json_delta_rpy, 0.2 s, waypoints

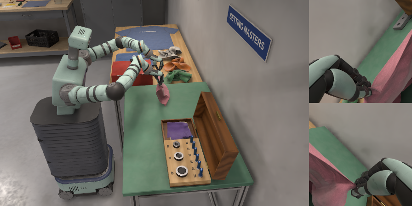R 626 -106 1024, 15 -1 -99, 99 -8 15, 0, tips 12 36 105, 18 43 106, 4 37 105. L 647 76 1022, 17 -4 -98, -96 20 -17, 0, tips 12 -30 105, 19 -39 104, 3 -39 106. Base. Camera 482 -1397 1847, 7 80 -60, 100 -10 -2

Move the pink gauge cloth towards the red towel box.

{"right": {"position": {"x": -15.6, "y": 1.3, "z": -15.6}, "rotation": {"roll": -0.2, "pitch": 0.8, "yaw": -0.4}, "thumb": {"thumb_x": 2.2, "thumb_y": 15.9, "thumb_z": -4.9}, "index": {"index_x": -1.3, "index_y": -9.6, "index_z": -3.9}, "middle": {"middle_x": 0.4, "middle_y": -2.3, "middle_z": -1.7}}, "left": {"position": {"x": -16.3, "y": 1.5, "z": -15.5}, "rotation": {"roll": 0.2, "pitch": 0.5, "yaw": -0.5}, "thumb": {"thumb_x": 1.0, "thumb_y": -15.6, "thumb_z": -5.2}, "index": {"index_x": -2.2, "index_y": 7.3, "index_z": -3.2}, "middle": {"middle_x": 0.4, "middle_y": 4.4, "middle_z": -2.2}}}
